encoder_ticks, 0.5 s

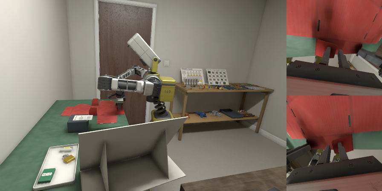R joints 104 68 -117 127 104 -60 41, 322 -184 52, -8 39 -92, 16 -90 -39, 25. L joints 97 18 -107 124 75 -54 122, 298 -55 51, 7 -38 -92, 18 -90 39, 25. Torso joints 400. Base. Camera 156 1174 517, -4 -96 -28, -100 3 6
3230,2822,720,3497,3229,1367,2517,25,3152,2255,833,3462,2902,1434,3436,25,400,0,0,2048

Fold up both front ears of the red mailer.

3173,2793,705,3486,3191,1435,2524,25,3098,2232,808,3427,2828,1463,3452,25,400,0,0,2048
